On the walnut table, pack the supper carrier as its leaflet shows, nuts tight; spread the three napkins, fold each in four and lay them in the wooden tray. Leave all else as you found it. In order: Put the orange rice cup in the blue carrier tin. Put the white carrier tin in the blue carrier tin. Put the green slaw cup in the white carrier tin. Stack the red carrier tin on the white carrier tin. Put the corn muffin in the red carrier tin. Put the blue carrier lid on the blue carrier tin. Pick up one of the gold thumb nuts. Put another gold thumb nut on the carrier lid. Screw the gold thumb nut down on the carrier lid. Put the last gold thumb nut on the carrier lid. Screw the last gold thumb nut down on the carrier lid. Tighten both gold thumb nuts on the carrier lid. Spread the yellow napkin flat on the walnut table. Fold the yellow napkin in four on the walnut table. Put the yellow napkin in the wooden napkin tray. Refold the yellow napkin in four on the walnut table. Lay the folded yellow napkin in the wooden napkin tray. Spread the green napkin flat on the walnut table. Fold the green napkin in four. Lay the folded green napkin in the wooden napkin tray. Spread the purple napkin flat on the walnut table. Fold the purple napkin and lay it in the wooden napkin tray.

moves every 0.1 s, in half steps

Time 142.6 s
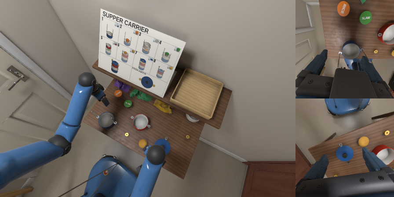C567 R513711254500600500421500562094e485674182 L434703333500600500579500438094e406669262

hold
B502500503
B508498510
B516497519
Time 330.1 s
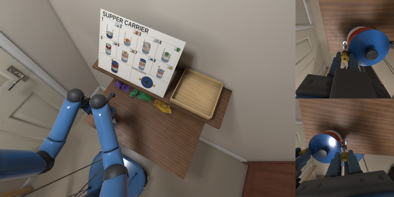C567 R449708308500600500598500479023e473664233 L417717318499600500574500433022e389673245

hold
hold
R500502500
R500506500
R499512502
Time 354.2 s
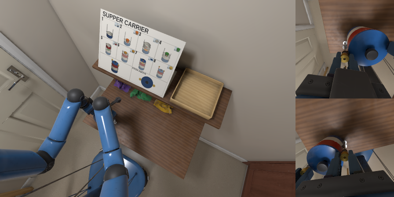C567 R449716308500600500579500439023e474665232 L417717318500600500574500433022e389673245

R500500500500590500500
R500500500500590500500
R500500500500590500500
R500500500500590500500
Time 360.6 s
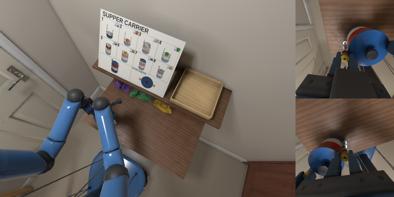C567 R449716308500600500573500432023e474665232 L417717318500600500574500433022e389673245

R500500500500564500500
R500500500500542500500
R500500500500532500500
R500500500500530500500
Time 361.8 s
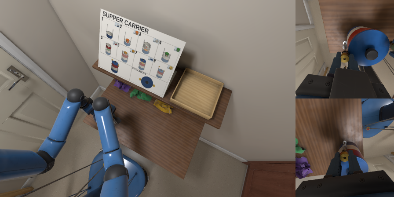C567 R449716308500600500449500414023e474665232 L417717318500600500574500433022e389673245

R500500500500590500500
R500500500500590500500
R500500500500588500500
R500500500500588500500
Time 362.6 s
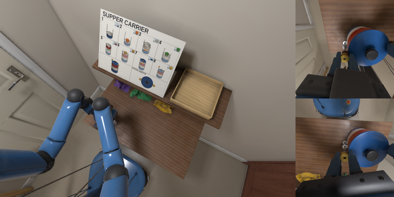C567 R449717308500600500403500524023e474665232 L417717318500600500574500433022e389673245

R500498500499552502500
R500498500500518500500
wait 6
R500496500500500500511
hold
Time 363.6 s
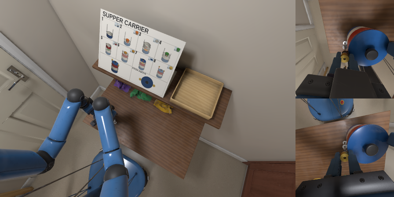C567 R449717308500600500411500546023e474665232 L417717318500600500574500433022e389673245

hold
hold
hold
hold
R500502500500478500500
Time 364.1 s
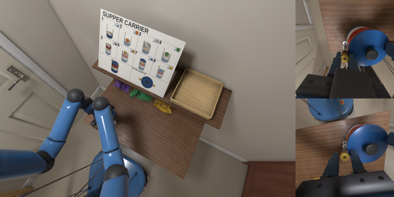C567 R449716308500600500411500546034e474665232 L417717318500600500574500433022e389673245

R500502500500438500500
R500500500500410500500
R500498500500402500500
R500498500500402500500
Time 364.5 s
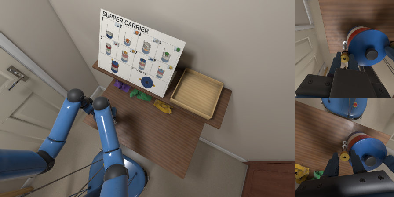C567 R449716308500600500400500497034e474665232 L417717318500600500574500433022e389673245

R500500500500402500500
R500500500500400500500
R500500500500400500500
R500498500502402501500
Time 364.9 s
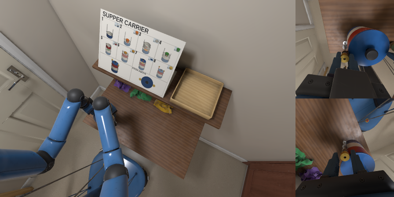C567 R449716308500600500436500423034e473665233 L417717318500600500574500433022e389673245

R500498500502402501500
R501500498500400500500
R501500498500400500500
R500500500500402500500
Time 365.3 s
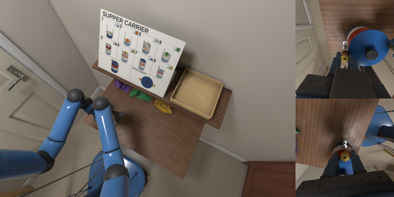C567 R449716308499600500506500400034e474665232 L417717318500600500574500433022e389673245

R498500499500402500500
R498500499500400500500
R500500500502400501500
R500500500502402501500
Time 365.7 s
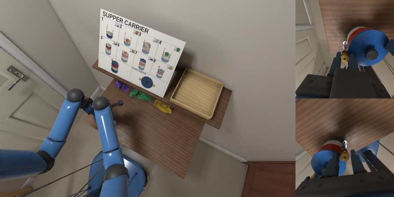C567 R449716308499600500573500432034e474665232 L417717318500600500574500433022e389673245

R500498500500402500500
R500498500500424500500
R500500500500464500500
hold
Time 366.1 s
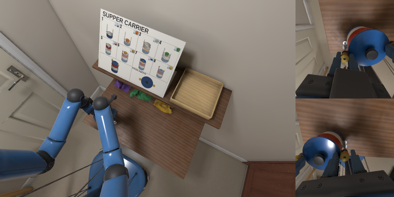C567 R449716308500600499598500479034e474665232 L417717318500600500574500433022e389673245

hold
R500498500500500500466
hold
hold
hold
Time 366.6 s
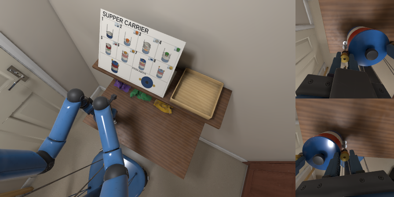C567 R449716308500600499598500479022e474665233 L417717318500600500574500433022e389673245

hold
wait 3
R500500500
R500502500500506500500
R500502500500538500500
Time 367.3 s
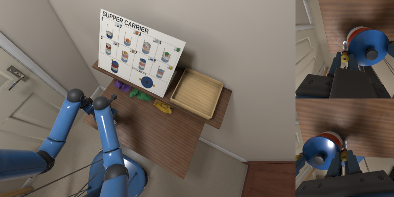C567 R449716308499600499597500477021e474665233 L417717318500600500574500433022e389673245

R500502500500572500500
R500502500501586498500
R500502500501590498500
R500502500500590500500
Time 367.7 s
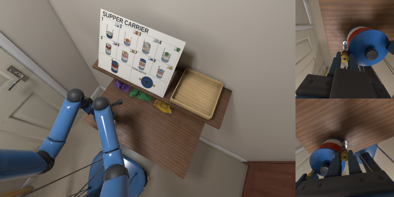C567 R449716308500600500567500426021e474665232 L417717318500600500574500433022e389673245

R500500500500590500500
R500500500500590500500
R500500500500590500500
R500500500500590500500
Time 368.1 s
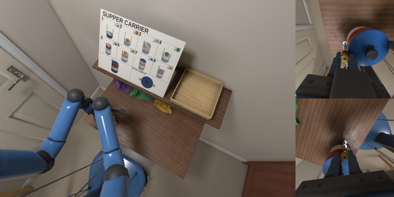C567 R449716308500600500514500401021e474665232 L417717318500600500574500433022e389673245

R500500500500588500500
R500500500500588500500
R500500500500590500500
R500500500498590499500
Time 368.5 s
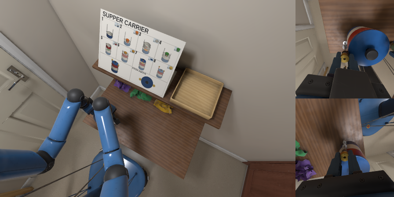C567 R449716308500600500441500419021e474665232 L417717318500600500574500433022e389673245

R500500500500588500500
R500500500500588500500
R500500500500590500500
R500500500500590500500
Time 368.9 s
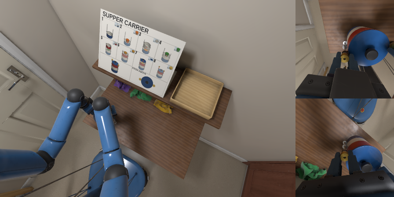C567 R449716308500600500406500466021e474665232 L417717318500600500574500433022e389673245

R500500500500588500500
R500500500500588500500
R500500500499582502500
R500500500499552502500
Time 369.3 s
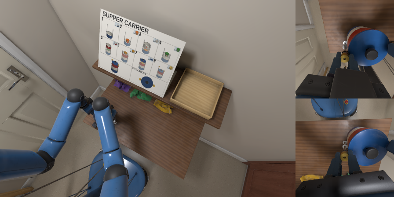C567 R449716308500600500408500538021e474665232 L417717318500600500574500433022e389673245

R500500500500518500500
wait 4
R500502500
hold
hold
R500502500500500500513
hold
hold
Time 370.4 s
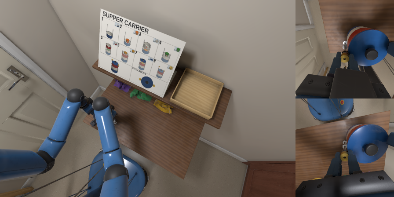C567 R449716308500600500411500546021e474665232 L417717318500600500574500433022e389673245

hold
hold
hold
R500500500500478500500
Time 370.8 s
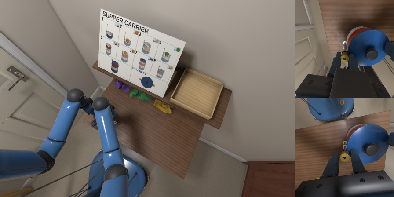C567 R449717308500600500410500544034e474665232 L417717318500600500574500433022e389673245

R500500500500438500500
R500498500500410500500
R500498500500402500500
R500500500500400500500
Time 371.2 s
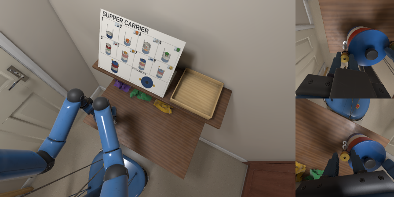C567 R449717308500600500402500479034e474665232 L417717318500600500574500433022e389673245

R500500500500400500500
R500498500500402500500
R500498500500402500500
R500500500500400500500
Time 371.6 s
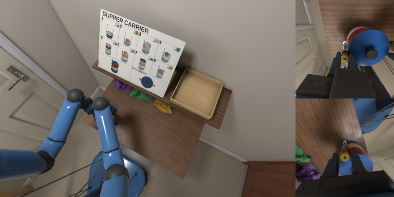C567 R449716308500600500436500423034e474665232 L417717318500600500574500433022e389673245

R500500500500400500500
R500500500502402501500
R500500500502402501500
R500500500500402500500
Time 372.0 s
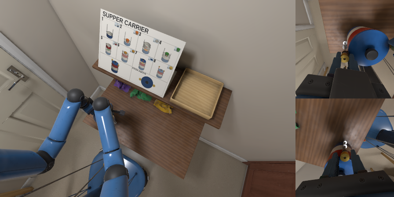C567 R449717308500600500516500401034e474665232 L417717318500600500574500433022e389673245

R500500500500400500500
R498500499500400500500
R498500499500402500500
R500498500500402500500
